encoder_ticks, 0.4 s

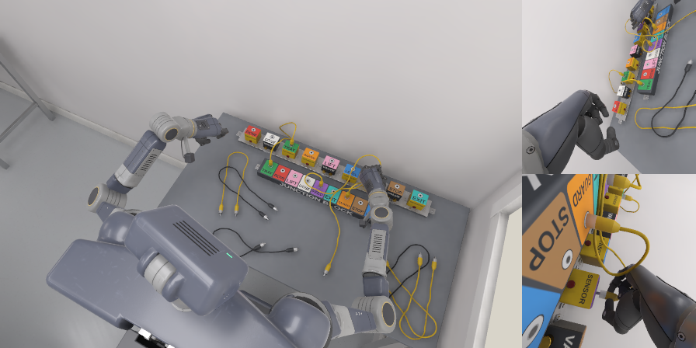R joints 44 49 -72 55 120 -13 -144, 736 -263 87, 88 -26 -41, 34 93 14, 1, tips 15 35 106, 19 57 108, 6 45 63, -11 43 55, -23 42 51. L joints 66 61 -61 103 64 -77 -22, 523 286 228, 23 14 -96, -76 64 -9, 10, tips 17 -29 106, 17 -65 108, 6 -43 74, -10 -40 66, -21 -39 59. Torso joints 642. Base. Camera -15 -200 1236, 42 24 -87, 45 -89 -3
2548,2606,1233,2676,3409,1897,409,1,15,35,106,19,57,108,6,45,63,-11,43,55,-23,42,51,2797,2741,1353,3222,2779,1172,1793,10,17,-29,106,17,-65,108,6,-43,74,-10,-40,66,-21,-39,59,642,0,0,2048

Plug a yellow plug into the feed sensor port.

2549,2595,1246,2673,3408,1889,393,0,22,59,90,24,35,91,6,44,62,-11,43,55,-22,42,51,2796,2741,1353,3222,2779,1172,1793,11,17,-29,106,17,-65,107,6,-43,74,-10,-40,66,-21,-39,59,642,0,0,2048
